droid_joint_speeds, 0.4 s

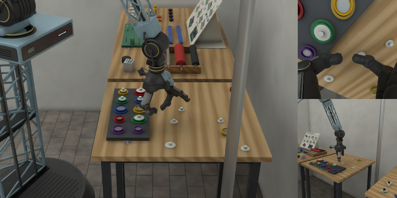R joints 1 44 6 111 -2 23 -61, 677 53 60, 2 6 -100, 41 91 6, 21, tips 0 -23 158, 30 123 158, 0 21 162, -30 124 157. Torso joints 617. Camera 1299 -1281 934, -39 78 -49, 90 44 0

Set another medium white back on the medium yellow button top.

[-0.13, 0.25, -0.02, -0.34, -0.01, 0.09, 0.10, 0.87, 0.000, 0.000, 0.000, 0.000, 0.000, 0.000, 0.000, 0.000, 0.000, 0.000, 0.000, 0.000, 0.000]
